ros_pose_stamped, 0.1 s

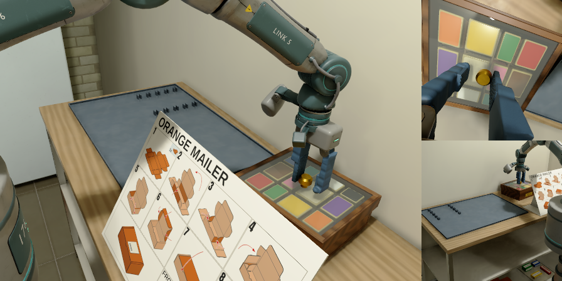R 742 -92 109, 0 0 -100, -26 96 0, 44. Base. Camera 282 -563 565, 38 77 -51, 91 -42 4
pose: {position: {x: 0.7424, y: -0.0921, z: 0.1088}, orientation: {x: -0.133, y: 0.991, z: 0.001, w: 0.000}}
gripper: {position: 0.0440}
base: {forward: 0.0000, left: 0.0000, turn_left: 0.000}

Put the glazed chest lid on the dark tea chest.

pose: {position: {x: 0.7418, y: -0.0906, z: 0.1313}, orientation: {x: -0.133, y: 0.991, z: 0.002, w: 0.000}}
gripper: {position: 0.0840}
base: {forward: 0.0001, left: -0.0003, turn_left: 0.000}
